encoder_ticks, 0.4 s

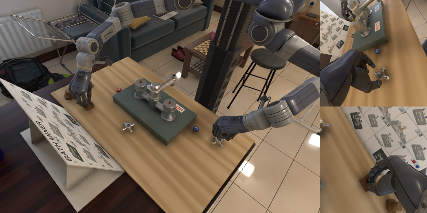R joints 38 72 -84 56 82 -47 -17, 669 -220 50, 2 1 -100, 87 50 2, 16, tips 15 29 125, 24 60 127, 7 61 126, -10 40 66, -21 39 60. L joints 86 77 -99 96 111 -64 -67, 402 307 69, 1 -2 -100, -37 93 -2, 21, tips 15 -21 125, 16 -72 126, 6 -43 74, -10 -40 66, -21 -39 60. Torso joints 650. Base. Camera 938 414 713, -53 -43 -73, -68 72 7
2482,2870,1090,2685,2986,1508,1857,16,15,29,125,24,60,127,7,61,126,-10,40,66,-21,39,60,3025,2924,926,3145,3308,1322,1291,21,15,-21,125,16,-72,126,6,-43,74,-10,-40,66,-21,-39,60,650,0,0,2048

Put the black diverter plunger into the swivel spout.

2486,2874,1091,2691,2986,1502,1861,0,16,44,121,23,55,124,6,56,124,-10,40,63,-20,39,57,3025,2924,926,3145,3308,1322,1291,21,15,-21,125,15,-73,126,6,-43,75,-10,-40,66,-21,-39,59,650,0,0,2048
